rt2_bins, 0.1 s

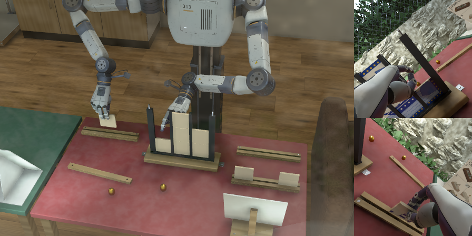R 413 -364 123, 0 -1 -100, 100 -1 0, 3, tips 15 37 125, 24 55 126, 7 56 125, -10 40 58, -21 40 53. L 453 -58 131, 49 -10 -87, -85 17 -50, 0, tips 33 -78 95, 29 -110 121, 5 -40 64, -10 -38 59, -22 -37 55. Base. Camera 1880 337 1419, -74 -19 -64, -22 97 -4

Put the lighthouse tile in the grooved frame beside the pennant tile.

0 128 131 147 128 128 128 255 128 128 128 128 128 128 128 128 128 128 128 128 128 129 127 128 128 128 128 128 128 255 128 128 128 128 128 128 128 128 128 128 128 128 128 128 128 128 128 128
